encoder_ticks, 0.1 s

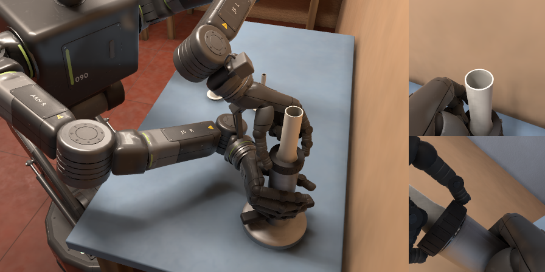R joints 96 -1 -104 74 -1 -95 -164, 706 39 113, 95 30 1, 30 -95 0, 13, tips 14 16 123, 20 49 125, 4 41 122, -12 47 122, -28 58 109. L joints 130 9 -106 79 71 -92 146, 659 37 190, 51 -21 -84, -38 -93 0, 39, tips 16 -9 125, 15 -82 126, 6 -44 74, -10 -40 65, -21 -39 59. Torso joints 151. Base. Camera 885 -382 663, -52 51 -68, 71 71 -1
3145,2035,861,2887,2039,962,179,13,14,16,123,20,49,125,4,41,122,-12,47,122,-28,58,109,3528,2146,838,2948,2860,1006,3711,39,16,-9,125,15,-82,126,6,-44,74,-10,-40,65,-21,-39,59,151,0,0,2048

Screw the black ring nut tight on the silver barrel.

3153,2060,856,2922,2034,999,176,0,14,27,123,19,33,118,4,41,122,-12,47,122,-28,58,109,3524,2216,854,3016,2828,1096,3617,21,16,-23,124,16,-69,125,6,-44,71,-10,-40,63,-20,-39,56,151,0,0,2048
